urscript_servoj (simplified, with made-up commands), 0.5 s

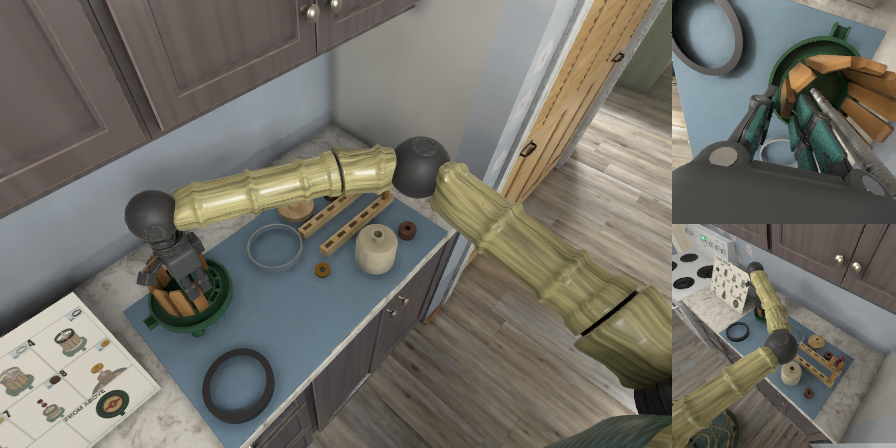R joints 92 14 89 76 92 91 -24, 846 83 193, 0 -1 -100, 100 -8 0, 26. Torso joints 757. Base. Camera 336 187 923, 42 -46 -78, -74 -68 0
servoj([1.6013, 0.2515, 1.5516, 1.3179, 1.5972, 1.5806, -0.4259])
rq_move(196)
set_torso([0.757])
set_base([0.000, 0.000, 0.0000])

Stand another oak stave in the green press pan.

servoj([1.6333, 0.2661, 1.5634, 1.3260, 1.6223, 1.6074, -0.4317])
set_base([0.000, 0.000, 0.0004])
